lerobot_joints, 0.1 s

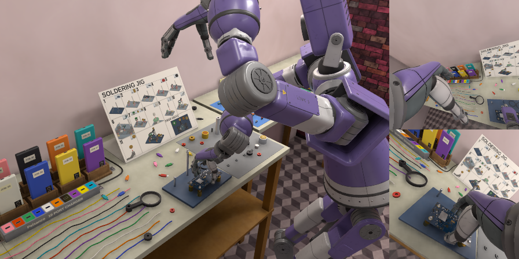R joints 78 14 -91 107 23 -110 116, 417 14 51, 0 0 -100, 87 -48 0, 55, tips 15 9 124, 24 79 125, 6 78 125, -10 41 61. L joints 138 34 -63 98 -97 111 -120, 464 111 541, 0 0 -100, -100 0 0, 96, tips 15 12 123, 21 -106 124, 4 -106 125, -13 -107 122. Torso joints 465. Base. Camera 281 1041 877, 14 -84 -52, -98 -19 3
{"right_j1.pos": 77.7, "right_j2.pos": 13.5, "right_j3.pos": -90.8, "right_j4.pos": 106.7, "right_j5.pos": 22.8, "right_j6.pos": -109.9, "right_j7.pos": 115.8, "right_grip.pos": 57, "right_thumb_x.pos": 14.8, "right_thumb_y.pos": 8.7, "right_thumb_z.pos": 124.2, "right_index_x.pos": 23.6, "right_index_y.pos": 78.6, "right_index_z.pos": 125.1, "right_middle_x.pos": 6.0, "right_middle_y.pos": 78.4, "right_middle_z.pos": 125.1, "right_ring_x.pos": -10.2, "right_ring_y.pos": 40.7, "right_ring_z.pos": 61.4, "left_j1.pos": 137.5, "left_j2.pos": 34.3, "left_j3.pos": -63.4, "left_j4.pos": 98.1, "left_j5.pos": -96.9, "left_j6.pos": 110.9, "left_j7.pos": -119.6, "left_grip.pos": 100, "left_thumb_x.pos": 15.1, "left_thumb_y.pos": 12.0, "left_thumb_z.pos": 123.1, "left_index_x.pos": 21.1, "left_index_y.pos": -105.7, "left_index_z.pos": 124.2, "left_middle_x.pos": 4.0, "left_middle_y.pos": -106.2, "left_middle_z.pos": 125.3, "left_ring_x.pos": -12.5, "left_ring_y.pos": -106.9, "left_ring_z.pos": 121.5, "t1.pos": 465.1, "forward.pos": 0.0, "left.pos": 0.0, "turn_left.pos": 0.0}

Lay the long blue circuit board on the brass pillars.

{"right_j1.pos": 77.3, "right_j2.pos": 13.5, "right_j3.pos": -91.1, "right_j4.pos": 106.2, "right_j5.pos": 22.3, "right_j6.pos": -109.2, "right_j7.pos": 115.8, "right_grip.pos": 41, "right_thumb_x.pos": 15.0, "right_thumb_y.pos": 14.2, "right_thumb_z.pos": 124.2, "right_index_x.pos": 23.5, "right_index_y.pos": 76.0, "right_index_z.pos": 124.7, "right_middle_x.pos": 6.0, "right_middle_y.pos": 75.4, "right_middle_z.pos": 124.2, "right_ring_x.pos": -10.2, "right_ring_y.pos": 40.7, "right_ring_z.pos": 61.5, "left_j1.pos": 137.5, "left_j2.pos": 34.3, "left_j3.pos": -63.4, "left_j4.pos": 98.2, "left_j5.pos": -96.9, "left_j6.pos": 110.9, "left_j7.pos": -119.5, "left_grip.pos": 100, "left_thumb_x.pos": 15.1, "left_thumb_y.pos": 12.0, "left_thumb_z.pos": 123.1, "left_index_x.pos": 21.1, "left_index_y.pos": -105.7, "left_index_z.pos": 124.2, "left_middle_x.pos": 4.0, "left_middle_y.pos": -106.2, "left_middle_z.pos": 125.3, "left_ring_x.pos": -12.5, "left_ring_y.pos": -106.9, "left_ring_z.pos": 121.5, "t1.pos": 465.1, "forward.pos": 0.0, "left.pos": 0.0, "turn_left.pos": 0.0}
